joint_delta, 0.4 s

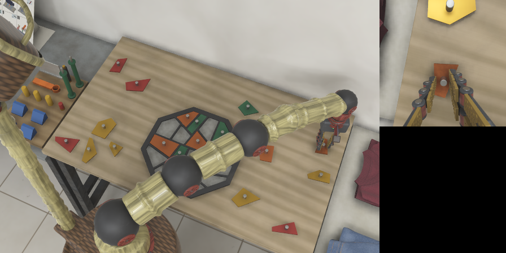R joints 23 70 7 34 0 69 -53, 808 -333 28, 0 0 -100, -50 87 0, 25. Torso joints 263. Base. Camera -194 -434 1550, 42 32 -85, 59 -81 -1

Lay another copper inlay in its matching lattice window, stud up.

R500500500500500499500475
